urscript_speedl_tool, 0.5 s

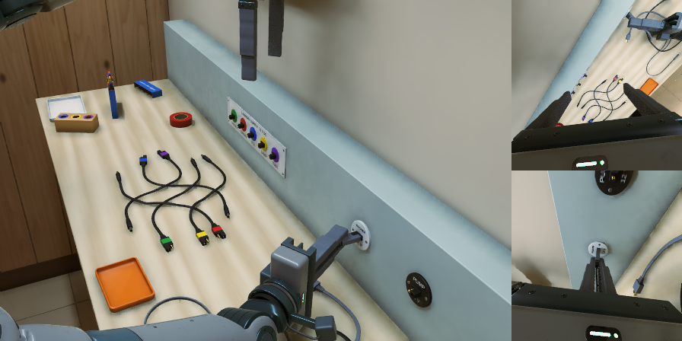R 135 517 677, 57 1 82, 0 100 0, 8. L 14 298 903, 0 100 0, -34 0 -94, 128. Camera 617, 0 50 86, 100 0 0

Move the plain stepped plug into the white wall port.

speedl(in_tool([0.000, 0.000, 0.002, -0.01, 0.00, 0.00]), a=5) # right
rq_move(176) # right
speedl(in_tool([0.000, -0.001, 0.000, 0.00, 0.00, 0.00]), a=5) # left
rq_move(0) # left
